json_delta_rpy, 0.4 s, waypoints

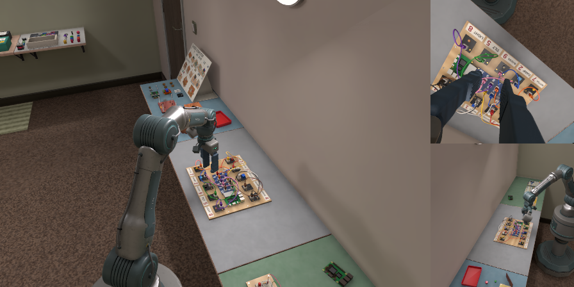R 563 260 147, 0 0 -100, 4 100 0, 40. Base. Camera -148 -598 1063, 54 61 -58, 73 -68 -3

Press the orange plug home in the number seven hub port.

{"arm": {"position": {"x": -131.0, "y": -12.7, "z": 42.4}, "rotation": {"roll": 0.0, "pitch": 0.2, "yaw": 5.0}}, "base": {"forward": 0.0, "left": -0.2, "turn_left": 0.0}}
